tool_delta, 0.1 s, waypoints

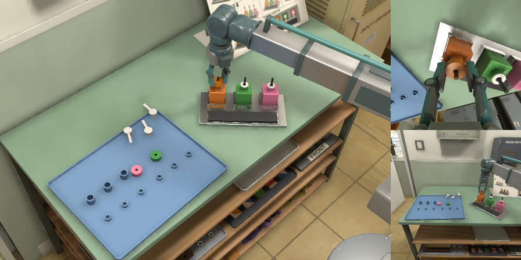R 81 1067 1080, -1 100 0, 94 1 34, 31. Base. Camera 1184, 1 77 63, 100 -1 0

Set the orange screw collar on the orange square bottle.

R500500507499500513490 B500500500
